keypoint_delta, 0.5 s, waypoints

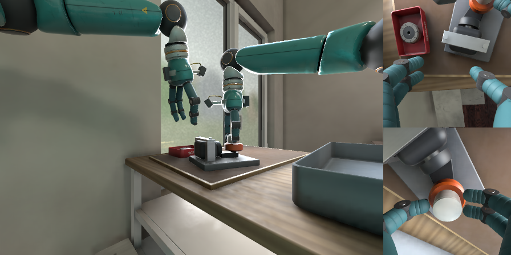R 122 43 431, 1 100 0, 16 -1 99, 41, tips 0 -30 130, 12 27 131, -12 28 131. L -15 -28 407, 13 95 27, 50 17 -85, 64, tips 0 41 146, 12 -40 146, -12 -41 147. Base. Head 8 0. Camera 113, 0 0 100, 100 0 0

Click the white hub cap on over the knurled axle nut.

R502481501498499492500501502t500499500i500504499m500503499 L500500500502501496498500504t500500500i500500500m500500500 B500500500
